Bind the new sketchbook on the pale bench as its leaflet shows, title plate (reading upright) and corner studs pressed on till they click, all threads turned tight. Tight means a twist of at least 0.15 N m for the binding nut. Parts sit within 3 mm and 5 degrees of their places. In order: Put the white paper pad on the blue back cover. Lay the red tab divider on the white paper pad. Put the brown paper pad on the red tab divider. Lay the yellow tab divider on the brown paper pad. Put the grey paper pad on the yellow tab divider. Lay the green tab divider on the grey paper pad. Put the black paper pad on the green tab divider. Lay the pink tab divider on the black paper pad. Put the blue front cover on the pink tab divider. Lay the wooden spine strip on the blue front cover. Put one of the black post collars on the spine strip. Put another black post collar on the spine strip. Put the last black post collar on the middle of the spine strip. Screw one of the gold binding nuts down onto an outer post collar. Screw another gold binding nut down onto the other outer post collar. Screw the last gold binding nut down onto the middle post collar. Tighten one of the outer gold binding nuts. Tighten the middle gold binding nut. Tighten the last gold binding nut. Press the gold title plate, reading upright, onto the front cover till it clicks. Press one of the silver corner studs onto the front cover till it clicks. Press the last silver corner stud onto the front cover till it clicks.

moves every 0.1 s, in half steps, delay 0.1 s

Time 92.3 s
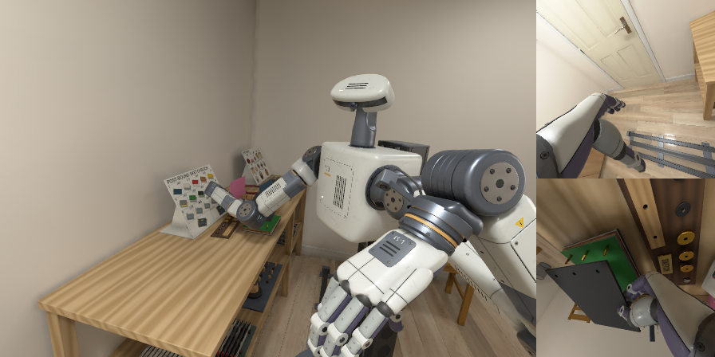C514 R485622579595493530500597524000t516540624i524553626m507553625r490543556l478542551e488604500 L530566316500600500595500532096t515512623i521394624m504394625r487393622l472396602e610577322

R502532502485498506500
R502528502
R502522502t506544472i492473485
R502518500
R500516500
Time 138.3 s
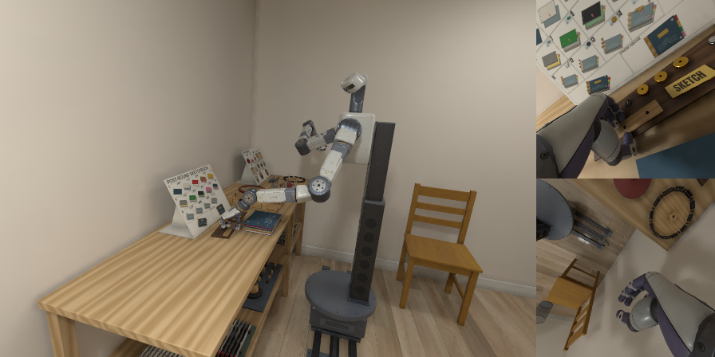C514 R619565776590534473475591534013t515533624i524561625m507561625r490540566l479539559e566559713 L460649555500600500598500482012t517473606i518435607m506456574r490460566l479461559e562583532

L500494500t500496499i501504499m500500497r500500497l500500497
L500486500i501505499m500500497r500500497
L500474498t500495499i501506498m500500497r500500497l500500498
L500464500t500495498i501507497m500500497r500500497l500499498
L500448500t500493498i501508497m500500497r500500497l501499498
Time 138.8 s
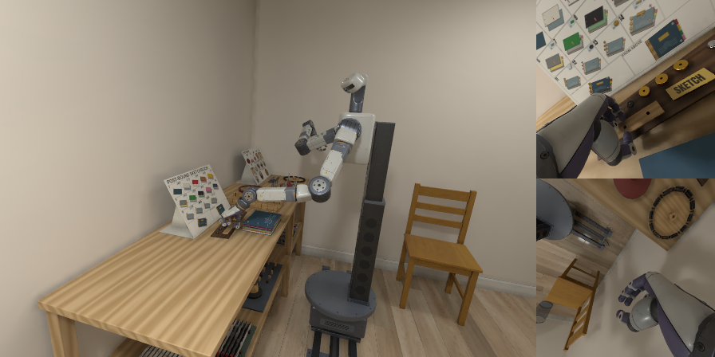C514 R619565776590534473475591534013t515533624i524561625m507561625r490540566l479539559e566559713 L460646555500600500598500482011t517472607i518435608m506456569r490460561l479460556e562583531

L502432500500502500500
L506408499500504500500m500500497r500499497l500499498
L514398500500512500500
L531422502500540500500
L547462501500570498500m500499498r499499499l500499498
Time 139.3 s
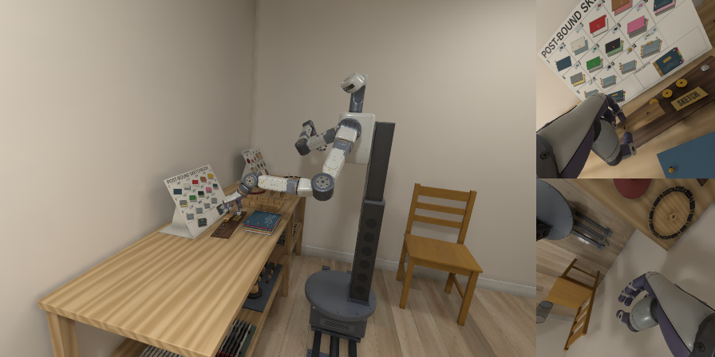C514 R619565776590534473475591534013t515533624i524561625m507561625r490540566l479539559e566559713 L462626555499600500597500476011t517472607i517436608m506456565r490459557l478459553e563578524

L555490500500588498500
L557500500502592500500e506468469
L557502500502594500500t501493496r500499499e498482486
L557502500502594500500
L557500500502594500500
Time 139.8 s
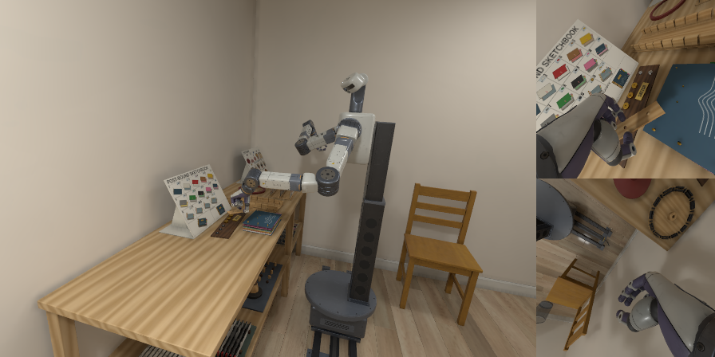C514 R619565776590534473475591534013t515533624i524561625m507561625r490540566l479539559e566559713 L475623555500600499556499417011t518472607i517436608m506455563r490458556l478458551e565569513

L557502500502592498500
L557502500502592498500
L557502500500590498500
L553508500500570500500
L545514501500542498500
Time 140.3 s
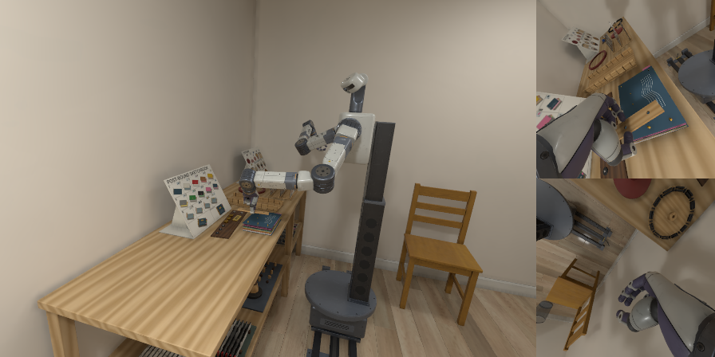C514 R619565776590534473475591534013t515533624i524561625m507561625r490540566l479539559e566559713 L489623555499600500483500401011t518472607i517436608m506455563r490457556l478458551e560566515

L528514500502518498500
hold
hold
hold
hold
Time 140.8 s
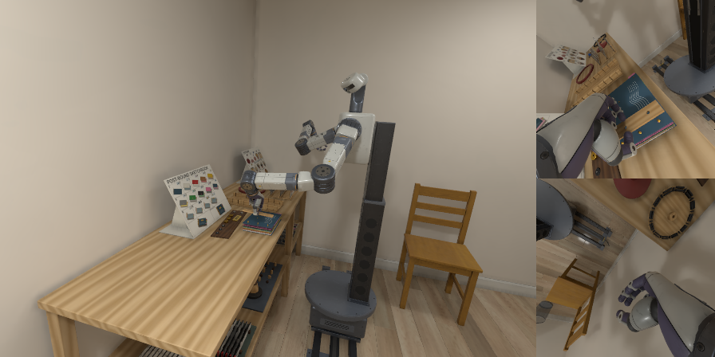C514 R619565776590534473475591534013t515533624i524561625m507561625r490540566l479539559e566559713 L494625555500600501471500404011t518472607i517436608m506455563r490457556l478458551e561566514

Lt499494497i502508496r500499500
hold
hold
hold
L502526498498500498500
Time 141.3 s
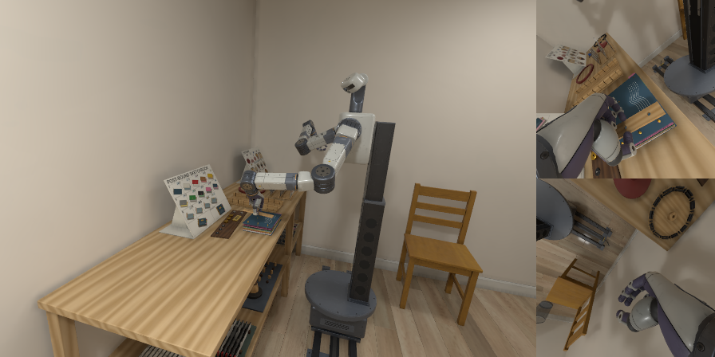C514 R619565776590534473475591534013t515533624i524561625m507561625r490540566l479539559e566559713 L494625555500600501471501404011t517472607i518436608m506455563r490457556l478458551e561566514

L503550495
L503556495
L500542498
L500528500
L500520500
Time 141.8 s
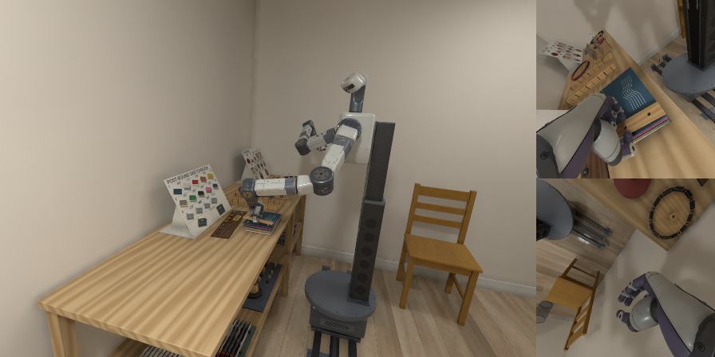C514 R619565776590534473475591534013t515533624i524561625m507561625r490540566l479539559e566559713 L494635554501600500471500404011t517472607i518436608m506455563r490457556l478458551e560569517

L500514500
L500510500
L500510500
L500510500
hold
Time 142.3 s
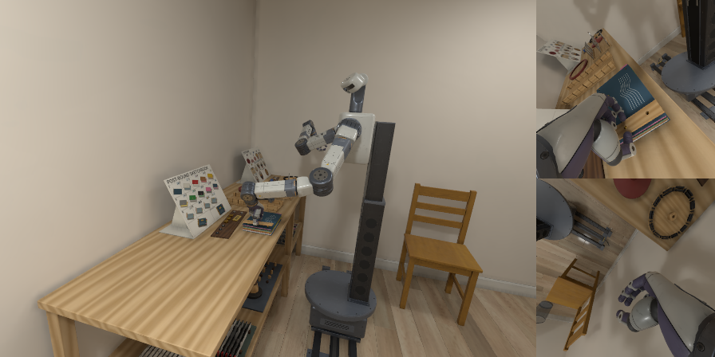C514 R619565776590534473475591534013t515533624i524561625m507561625r490540566l479539559e566559713 L495638554501600500471500404011t517472607i518436608m506455563r490457556l478458551e560571519

hold
hold
L500502500500496498500
L500502500500494498500
L500504500
L500506500
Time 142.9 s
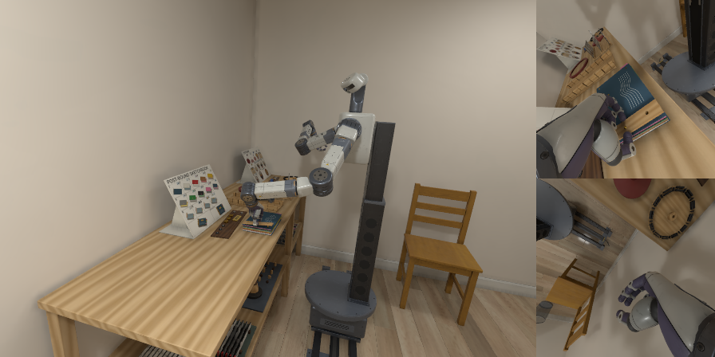C514 R619565776590534473475591534013t515533624i524561625m507561625r490540566l479539559e566559713 L494639554502600499473500404011t517472607i518436608m506455563r490457556l478458551e560571519

L500508500
L500510500
L500514498
L502516498
hold
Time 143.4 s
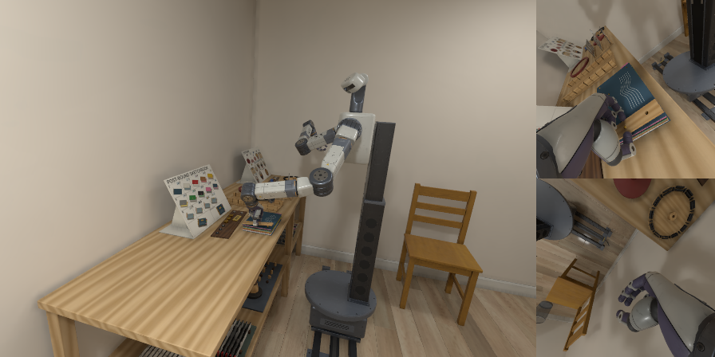C514 R619565776590535473475591534013t515533624i524561625m507561625r490540566l479539559e566559713 L494639554501600499473500404011t517472606i518435608m506455563r490457556l478458551e560571519

L502504500
L502502502
L500504502
hold
L500504498
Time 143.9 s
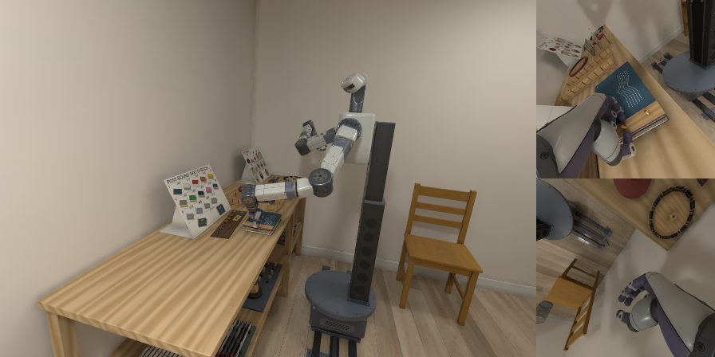C514 R619565776590534473475591534013t515533624i524561625m507561625r490540566l479539559e566559713 L495641554502600499473500404011t517472607i518435608m506455563r490457556l478458551e560572520

Lt501494498
hold
L500502500
hold
hold
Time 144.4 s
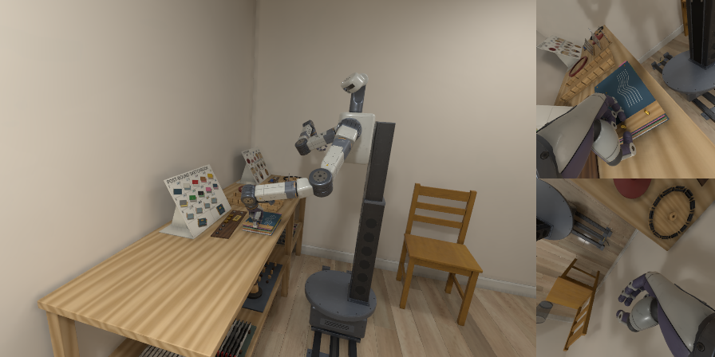C514 R619565776590535473475591534013t515533624i524561625m507561625r490540566l479539559e566559713 L495641554502600499473500404011t517472606i518435608m506455563r490457556l478458551e560572520

Lt500497499i500504498
Lt500500499i500501500
Lt500502500i500498500
Lt500505501i500496500
Li500495500
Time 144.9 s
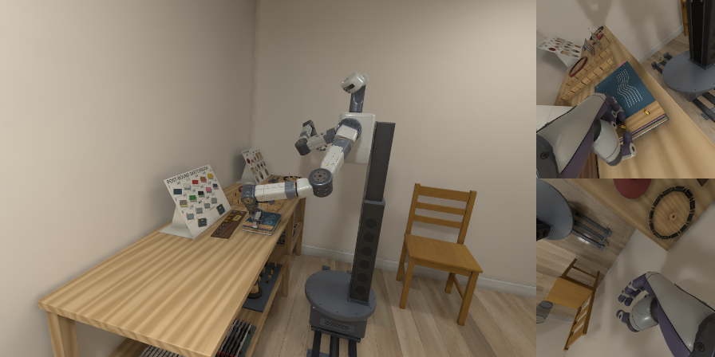C514 R619565776590534473475591534013t515533624i524561625m507561625r490540566l479539559e566559713 L495641554502600499473500404013t517473606i518434608m506455563r490457556l478458551e560572520

Lt500503500m500500501r500501501l500500501
Li500497500
Li500497500r500500501
L498486500i500498500
L494458501i499500500
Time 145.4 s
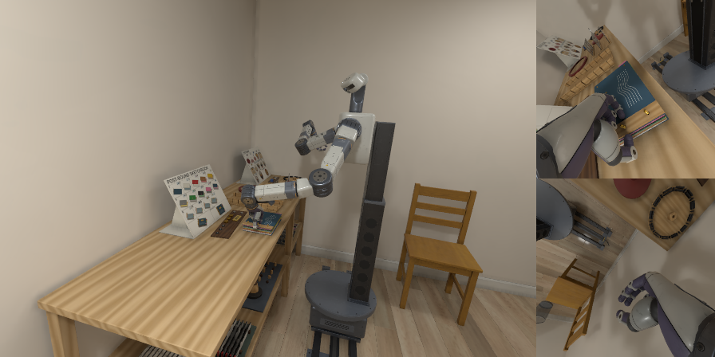C514 R619565776590534473475591534013t515533624i524561625m507561625r490540566l479539559e566559713 L495641554502600499473500404019t517477606i518429608m506455564r490457557l478458552e560572520

L482442503500484500500t500498499i499503499m500501510r500503509l501503508
L467446507500458500500t500495499i499505498m500501508r500502507l501503506
L453466509500432500500t500498500i500501500m500501508r500502507l501502506
L445484510500414502500t500497500i500502500m500500501r500500501l500500501
L439496511500406502500t500502500i500500501m500500502r500500502l500500501
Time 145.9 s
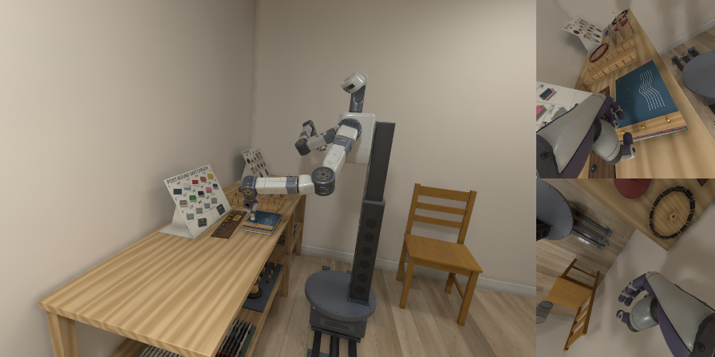C514 R619565776590534473475591534013t515533624i524561625m507561625r490540566l479539559e566559713 L487631555502600499505499400014t517474606i517432607m506457573r490460565l479461558e562570517

L439502511498404502500t500499499i500503499m500500499r500500499
L437500511498404502500t500501500i500501500m500500501r500500501
L439500513499404504500t500497500i500503499m500500499r500500499l501500499
L439500513501402504500t500501501i500499501m500500501r500500501l501500501
L439502513500402502500
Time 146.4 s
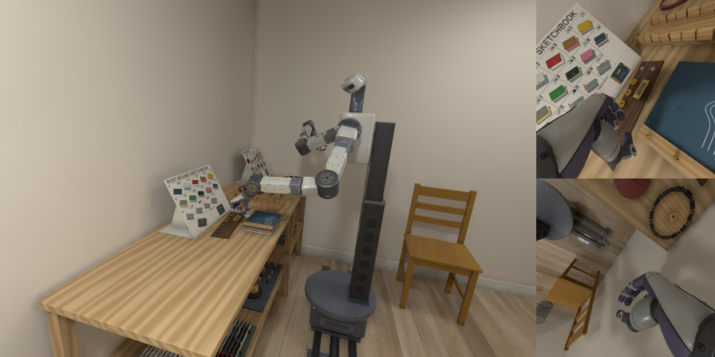C514 R619565776590534473475591534013t515533624i524561625m507561625r490540566l479539559e566559713 L472630558501600500576499435012t517473606i517434607m506457573r490460565l479461559e566573517

L437502513498404502500l500500501
L437500513498404502500
L437508513498408502500
L439522513498418500500
L449542512498440500500
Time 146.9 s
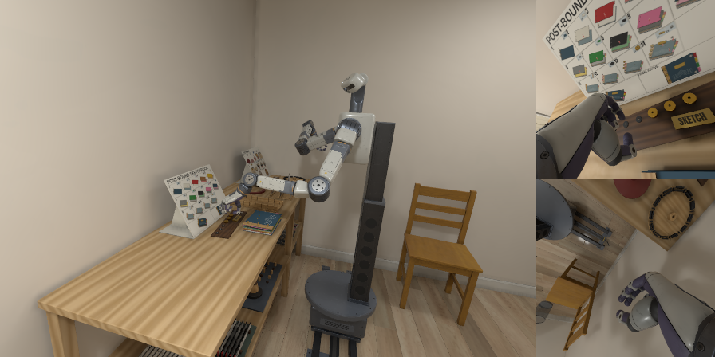C514 R619565776590535474475591534013t515533624i524561625m507561625r490540566l479539559e566559713 L457631561500600501600500509014t517474606i517433608m506457574r490460566l479461560e561583532

L463558508498470500500
L478556503
L490532501498498500500
hold
L500500502498500500500
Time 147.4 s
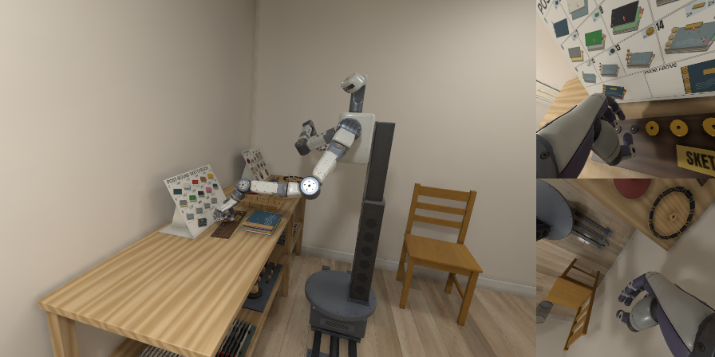C514 R619565776590534474475591534013t515533624i524561625m507561625r490540566l479539559e566559713 L450642562500600501596500529014t517474606i517433608m506457574r490460566l479461560e554586547

hold
hold
hold
hold
L500520500
L500540500
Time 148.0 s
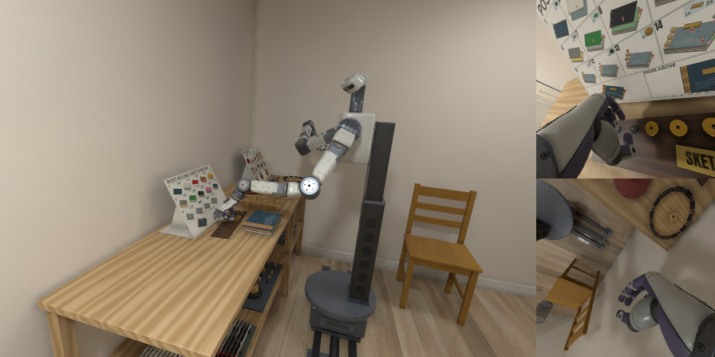C514 R619565776590534473475591534013t515533624i524561625m507561625r490540566l479539559e566559713 L450642562500600500596500529014t517474606i517433608m506457574r490460566l479461560e554586547

L500544500
L498528500t501495500i501505500
L500512500
Li500505500
Lt500498500i500505500
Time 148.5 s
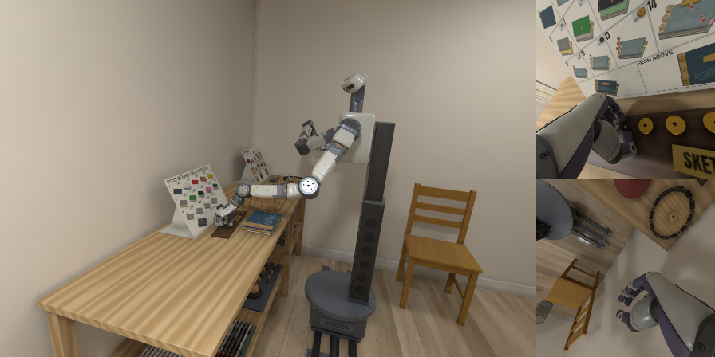C514 R619565776590534473475591534013t515533624i524561625m507561625r490540566l479539559e566559713 L450649563500600500596500529008t518470606i518437608m506457574r490460566l479461560e554587550

Li500505500
L500502500t500498500i501505500
Lt500497500i501505500
Lt500500499i500501499
Lt500498498i500503498m500500499r500500499l500500499
Lt500497498i500504497m500500497r500500497l500500497
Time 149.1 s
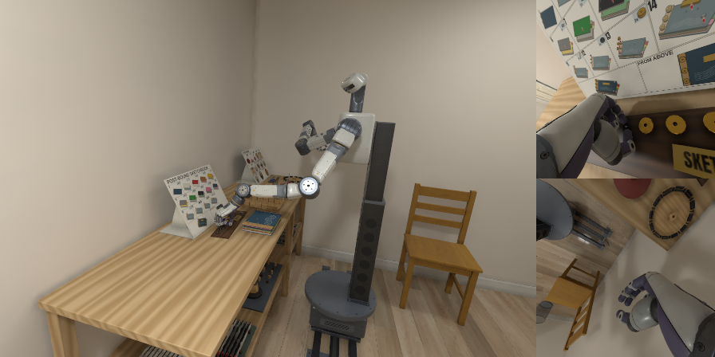C514 R619565776590535473475591534013t515533624i524561625m507561625r490540566l479539559e566559713 L450648562500600500596500529004t518468607i518441609m506457574r490460566l479461560e554587549

hold
L500494500t500496499i501505498m500500497r500500497
L500486500i501506497m500500497r500500497l501499498
L500474500t500495498i501507497m500500497l501499498
L500466500m500500497r500500497l501499498
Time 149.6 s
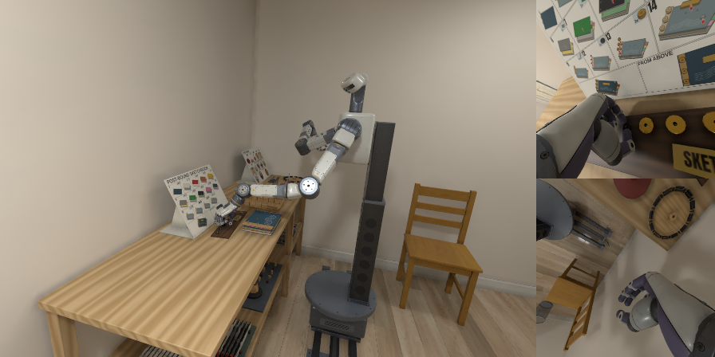C514 R619565776590534473475591534013t515533624i524561625m507561625r490540566l479539559e566559713 L450648562500600500596500529004t518468607i518440608m506457570r490460562l479461556e554587549

L504450499m500500497r500500497l500500498
L510436497
L533428491m500500497r500499497l500500498
L562430485
L599454475
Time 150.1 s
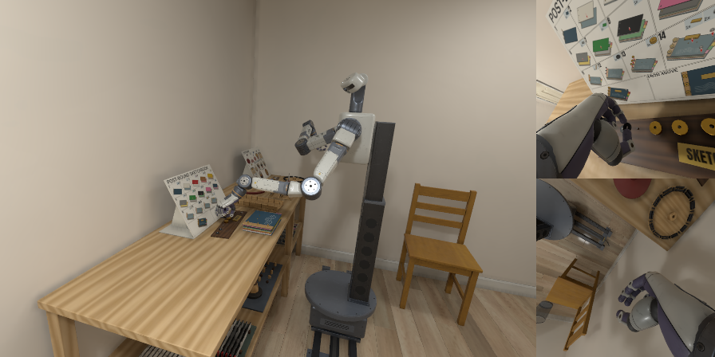C514 R619565776590534473475591534013t515533624i524561625m507561625r490540566l479539559e566559713 L453635562500600500596500529004t518468607i518441608m506457566r490460558l479460553e556587544

L627480471m500499498r499499499l500499499
L643498467e622504421
L645502467e626492425
L641502467m500499500r500498499l500499499
L639504467
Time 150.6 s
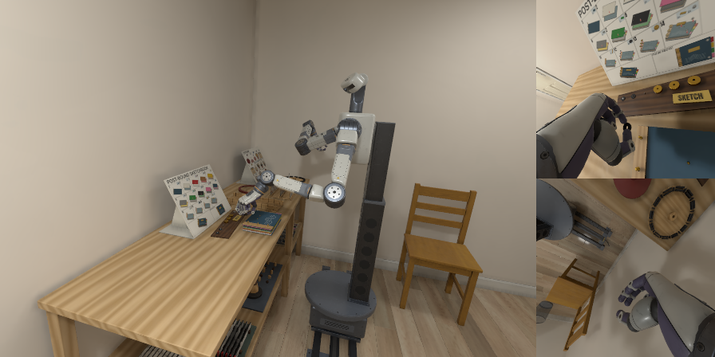C514 R619565776590534473475591534013t515533624i524561625m507561625r490540566l479539559e566559713 L482629555499600500596501529004t518468607i518441608m506456563r490458557l478459552e581588527

L613508473
L582514480
L543512490
L516508496
hold
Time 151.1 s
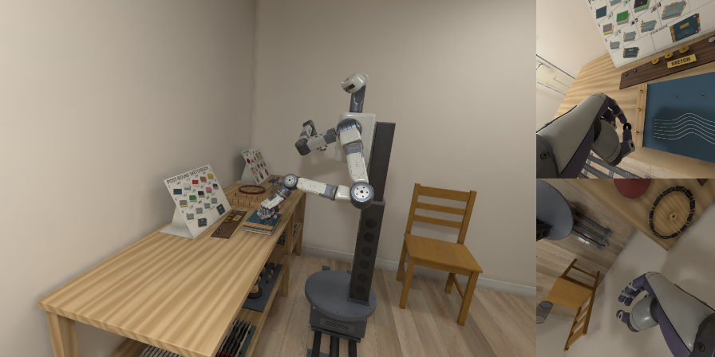C514 R619565776590535473475591534013t515533624i524561625m507561625r490540566l479539559e566559713 L507630549500600500596500529005t518468607i518441608m506455563r490457556l478458551e605584519

hold
hold
hold
hold
hold
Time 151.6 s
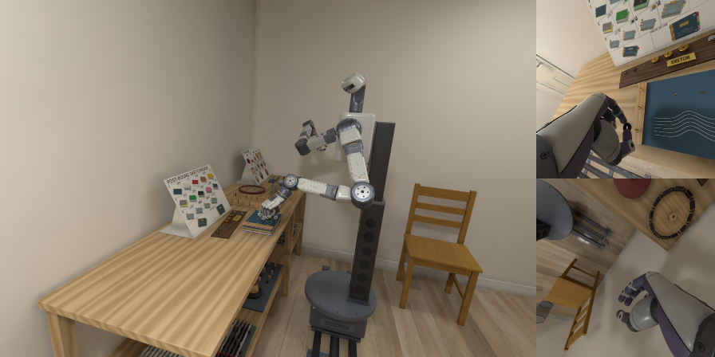C514 R619565776590534473475591534013t515533624i524561625m507561625r490540566l479539559e566559713 L507631549500600500596500529005t518468607i518441608m506455563r490457556l478458551e606584519

hold
L501514504
L499526506
L501530506
L498522502
L498516500
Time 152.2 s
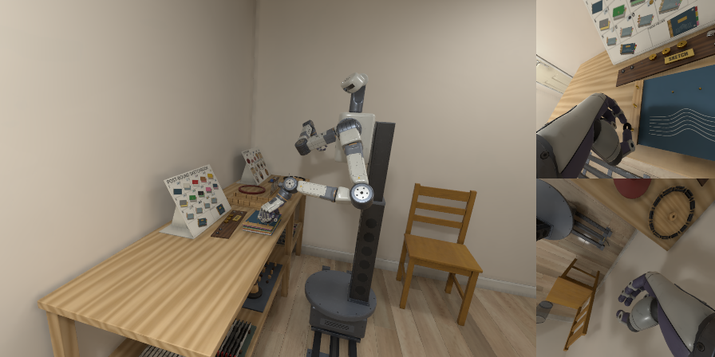C514 R619565776590534473475591534013t515533624i524561625m507561625r490540566l479539559e566559713 L507635550500600500596500529005t518468607i518441608m506455563r490457556l478458551e606585520

L498510500
L500506500
L502504498
L502502500
L502502502
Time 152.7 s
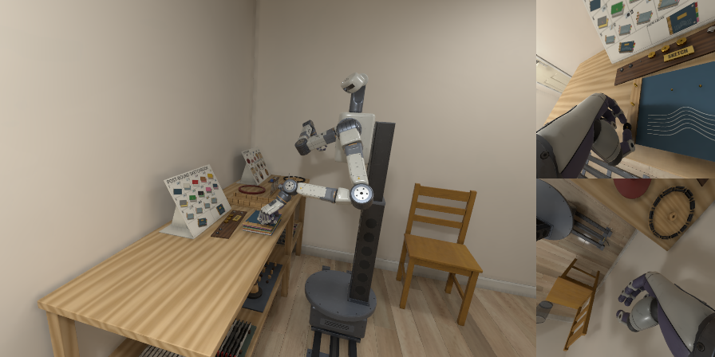C514 R619565776590534473475591534013t515533624i524561625m507561625r490540566l479539559e566559713 L507637550500600500596500529005t518468607i518441608m506455563r490457556l478458551e606586521

L500504502
L500506500
hold
hold
hold
L500506500
